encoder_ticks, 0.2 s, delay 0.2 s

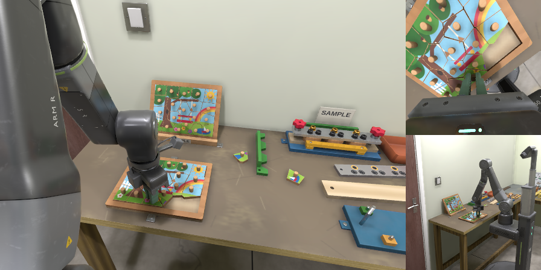R joints -12 36 119 0 25 50, 388 1 834, 0 0 -100, -62 -79 0, 10. Torso joints 449. Base. Camera 27 -186 1331, 79 12 -60, 16 -99 2
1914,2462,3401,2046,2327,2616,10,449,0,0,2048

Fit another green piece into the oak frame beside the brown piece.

1915,2463,3401,2046,2327,2616,23,449,0,0,2048
